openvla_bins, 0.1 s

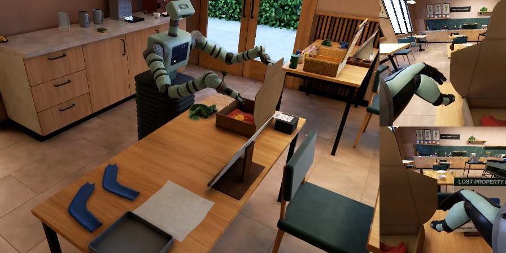R 274 -142 1658, 58 45 68, 56 39 -73, 36, tips 13 15 105, 17 64 105, 4 64 105. L 548 -339 2011, -13 96 -23, -98 -9 20, 36, tips 13 -15 105, 17 -63 105, 4 -64 105. Base. Camera 968, 2 -87 -50

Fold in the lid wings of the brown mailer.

134 128 118 133 135 127 114 128 128 128 128 128 128 128 128 128 138 125 123 121 122 128 115 128 128 128 128 128 128 128 128 128 128 128 128
